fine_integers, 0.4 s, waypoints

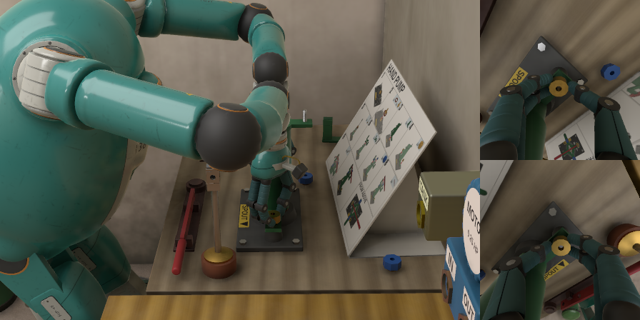R 406 -101 66, 1 1 -100, -64 -76 -1, 22, tips 0 -20 146, 12 19 147, -12 19 147. L 403 70 66, 0 1 -100, 76 65 1, 22, tips 0 20 146, 12 -19 147, -12 -21 147. Base. Camera 437 -1281 757, -7 90 -44, 100 6 -4
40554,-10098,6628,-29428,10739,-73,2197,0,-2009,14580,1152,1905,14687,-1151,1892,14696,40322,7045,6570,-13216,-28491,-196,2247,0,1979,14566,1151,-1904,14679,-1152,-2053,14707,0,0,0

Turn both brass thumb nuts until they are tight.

40639,-10190,6609,-23181,21091,10,533,0,-1072,14209,1151,1305,14387,-1151,1256,14456,40427,6949,6544,-23004,-21369,-217,525,0,629,14117,1151,-853,14343,-1152,-797,14366,-10,-7,0
